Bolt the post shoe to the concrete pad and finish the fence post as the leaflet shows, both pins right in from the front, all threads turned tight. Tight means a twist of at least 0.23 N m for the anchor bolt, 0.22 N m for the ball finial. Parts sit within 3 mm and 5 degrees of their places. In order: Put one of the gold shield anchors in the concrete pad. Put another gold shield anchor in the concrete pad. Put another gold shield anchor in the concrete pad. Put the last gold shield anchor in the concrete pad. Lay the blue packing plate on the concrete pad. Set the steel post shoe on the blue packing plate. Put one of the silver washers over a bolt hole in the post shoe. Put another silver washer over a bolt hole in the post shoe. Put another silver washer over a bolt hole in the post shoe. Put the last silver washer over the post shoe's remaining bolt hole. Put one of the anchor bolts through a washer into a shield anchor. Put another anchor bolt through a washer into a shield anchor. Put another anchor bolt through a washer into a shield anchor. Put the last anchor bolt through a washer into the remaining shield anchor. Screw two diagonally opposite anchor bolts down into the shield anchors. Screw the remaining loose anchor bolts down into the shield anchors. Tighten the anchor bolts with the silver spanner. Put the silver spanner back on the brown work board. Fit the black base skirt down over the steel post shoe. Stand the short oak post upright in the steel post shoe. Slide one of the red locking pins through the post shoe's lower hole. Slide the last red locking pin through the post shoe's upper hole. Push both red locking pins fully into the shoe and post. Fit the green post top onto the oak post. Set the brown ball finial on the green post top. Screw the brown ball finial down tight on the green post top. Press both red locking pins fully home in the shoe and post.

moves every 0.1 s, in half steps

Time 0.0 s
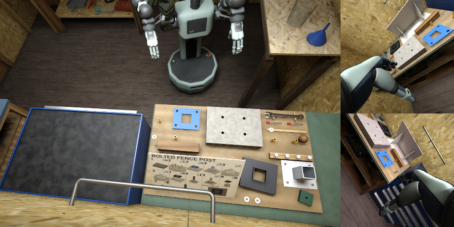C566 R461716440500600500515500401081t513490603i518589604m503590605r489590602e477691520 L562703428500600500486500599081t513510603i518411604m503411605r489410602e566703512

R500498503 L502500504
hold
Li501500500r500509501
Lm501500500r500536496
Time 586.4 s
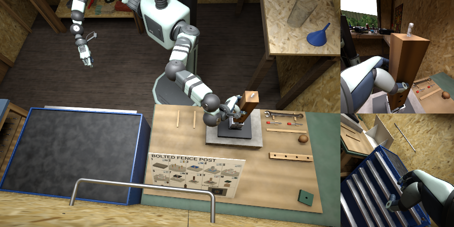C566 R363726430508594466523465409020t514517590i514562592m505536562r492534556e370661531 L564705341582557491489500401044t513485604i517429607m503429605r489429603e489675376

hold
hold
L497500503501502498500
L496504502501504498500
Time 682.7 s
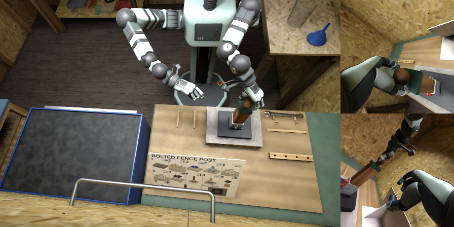C566 R511693350550578463563438454020t514517590i514562592m505536562r492534556e436657437 L566693341499600500424499565052t513493605i520428605m505428605r492466556e566643422

Lt500492500m500505500
Lt500496500i500505500m500505500
Lt500496500i500505500m500505500
Lt500497500m500504500
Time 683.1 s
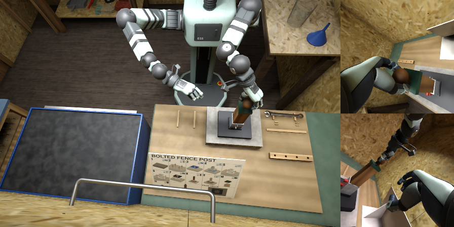C566 R511694349550578463563438454020t514517590i514562592m505536562r492534556e436657437 L565693341500600500424500565041t513488605i520434605m505434605r492466556e566644422

Lt500496500i500503500
Lt500492499i500504499m500503499r500500499
Lt501477495i499511498m500510497r500500498
Lt503465488i498517496m499516494r500500497
L503498503500506500500t502471491i499515497m499514496
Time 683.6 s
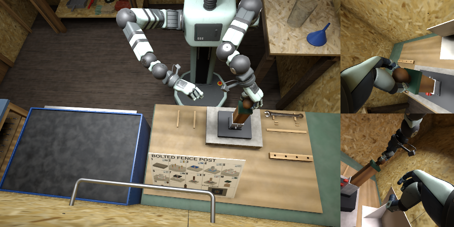C566 R511694350550578463563438454020t514517590i514562592m505536562r492534556e436657437 L565693341500600500424499565034t513484604i520437605m505437605r492466553e566644422

L506498502500542500500t502476493i499514497m500513496r500500498
L506498502500582500500t501482496i499511498m501510498r500500498
L505498504499600502500t501486498i499508499m501507499r500500498
L502498504499602502500t500490498i499506499m500505499r500500498
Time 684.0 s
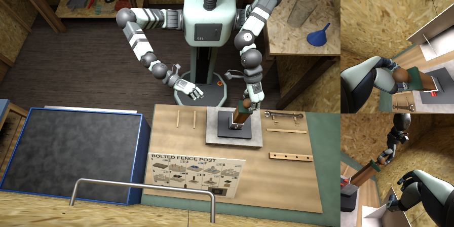C566 R511693350550578463563438454020t514517590i514562592m505536562r492534556e436657437 L566693341500600500474500597036t514486605i520437605m505438605r492466551e585636428

L500498503500602503500t499492499i499505499m500504499r500500498
L499498502500602503500t499494499i499504499m500503499r500499498
L500498503499604502500t499495499
L502498504500604500500i500503500m500502500r500499500
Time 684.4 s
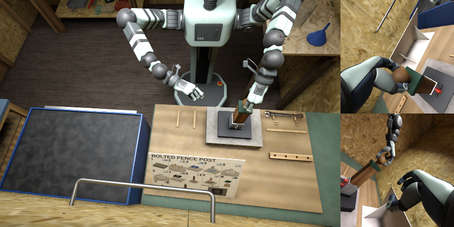C566 R511694349550578463563438454020t514517590i514562592m505536562r492534556e436657437 L565693341500600500549500587037t513487605i520437605m505437605r492465549e606638429

L503496503500604500500t499492499i500504500m500503499r500500501
L502496501499602502500t499487498i500507499m500506499
L502498501499602502500t499485497i499508498m500507498r500499499
L500498503500602500500t500486498i499508499
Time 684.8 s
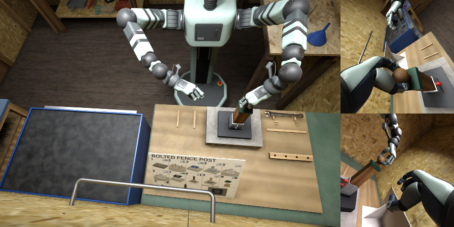C566 R511693349550578463563438454020t514517590i514562592m505536562r492534556e436657437 L565693341499600500593501537036t513486604i520437605m505438605r492465549e610647419

L502496504500596500500t500488498i499506499m500506498r500499498
L502498504500560500500t500490498m500505498
Lt499491499i499505499m500504499
Lt499492499
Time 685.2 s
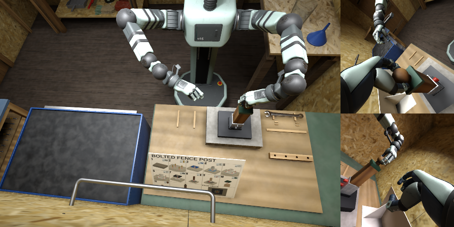C566 R511694349550578463563438454020t514517590i514562592m505536562r492534556e436657437 L566693340499600500600501492036t513486604i520437605m505437605r492464548e606656409

Lt499491499
Lt500489499i500506499m500505499
hold
hold
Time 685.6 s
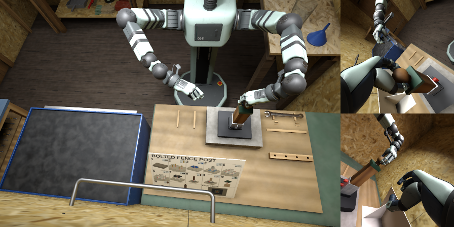C566 R511694349550578463563438454020t514517590i514562592m505536562r492534556e436657437 L566693340499600500600501492036t513486605i520437605m505437605r492464548e605656409

Lt500491499
L500498506500502500500t500493499i499504499m500504499
Lt500496500i500502500m500502500
Lt500499500i501500500m500499500
Lt500501500i500499500
Lm500499500
Lt500501500i500499500m500499500
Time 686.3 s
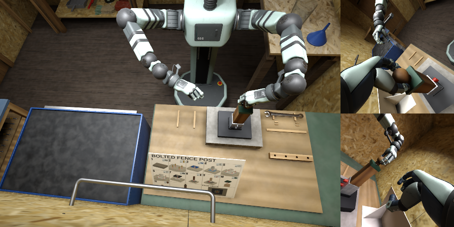C566 R511693350550578463563438454020t514517590i514562592m505536562r492534556e436657437 L566693341499600500600501491040t513488605i520435605m505435606r492464548e605656408

Lt500502500i500498500m500498500
Lt500505500i500495500m500494500r500500501
Lt500506500i500493500m500491500r500501504
Lm500494500r500501504
Li499497500m500498500r500501504
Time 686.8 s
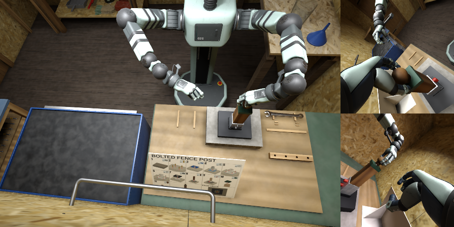C566 R511693350550578463563438454020t514517590i514562592m505536562r492534556e436657437 L566693341499600500600501491053t513493605i521429605m505427606r492465551e605656408

L500498503r500501504
L500496503
L500496503502474501500r500501502
L500496503502434501500t500499500
